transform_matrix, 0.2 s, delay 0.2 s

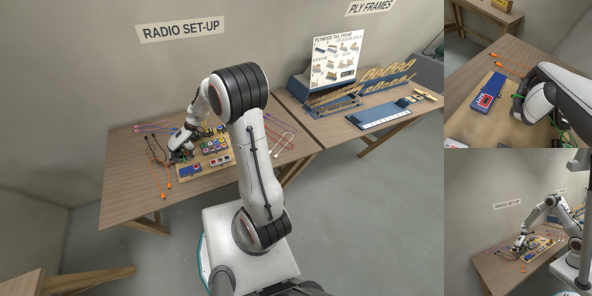R 470 233 15, -22 -3 -98, -10 99 -1, 0, tips 26 51 154, 26 82 155, 9 64 89, -15 61 79, -31 59 72. Base. Camera 11 139 714, 57 -15 -81, -25 -97 0
matrix: -0.971 -0.101 -0.216 0.470 -0.097 0.995 -0.029 0.233 0.218 -0.007 -0.976 0.015; gripper: 0.000; thumb: 0.026 0.051 0.154; index: 0.026 0.082 0.155; middle: 0.009 0.064 0.089; ring: -0.015 0.061 0.079; little: -0.031 0.059 0.072
base: 0.000 0.000 0.000

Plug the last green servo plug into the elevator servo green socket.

matrix: -0.970 -0.102 -0.221 0.471 -0.097 0.995 -0.029 0.234 0.223 -0.007 -0.975 0.009; gripper: 0.001; little: -0.030 0.059 0.073
